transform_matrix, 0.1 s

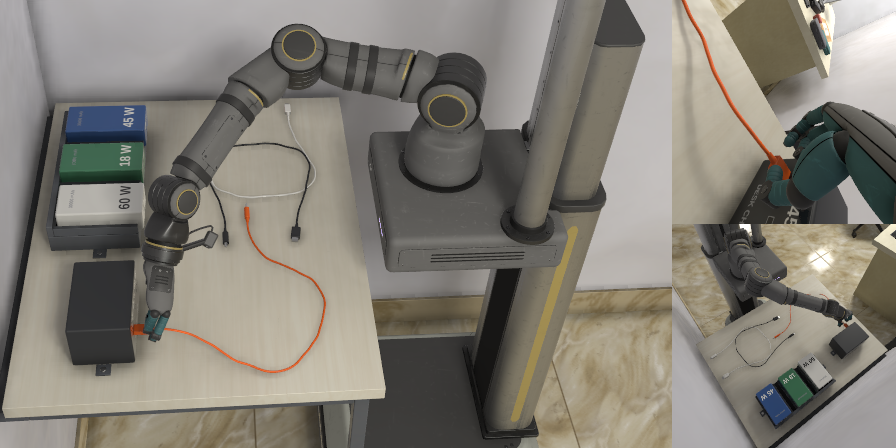R 562 262 55, 31 1 -95, 0 100 1, 15, tips 14 20 90, 14 59 91, 5 37 62. Base. Camera 413 1276 1281, -10 -71 -70, -99 9 5
matrix: -0.951 -0.003 0.308 0.562 -0.001 1.000 0.009 0.262 -0.308 0.008 -0.951 0.055; gripper: 0.015; thumb: 0.014 0.020 0.090; index: 0.014 0.059 0.091; middle: 0.005 0.037 0.062
base: 0.000 0.000 0.000

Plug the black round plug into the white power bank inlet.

matrix: -0.953 0.111 0.281 0.538 0.123 0.992 0.026 0.259 -0.276 0.060 -0.959 0.083; thumb: 0.014 0.020 0.091; index: 0.014 0.059 0.092; middle: 0.005 0.036 0.062
